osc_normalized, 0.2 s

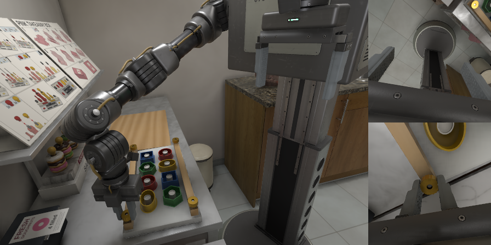R 608 -108 63, 0 0 -100, -74 67 0, 25. L 322 138 396, 0 0 -100, 0 -100 0, 110. Base. Camera 681 302 506, -52 -73 -44, -79 61 -8

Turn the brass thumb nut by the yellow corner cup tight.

[0.000, 0.000, 0.000, 0.000, 0.000, -0.658, 1.00, 0.000, 0.000, 0.000, 0.000, 0.000, 0.000, -1.00, 0.000, 0.000, 0.000]
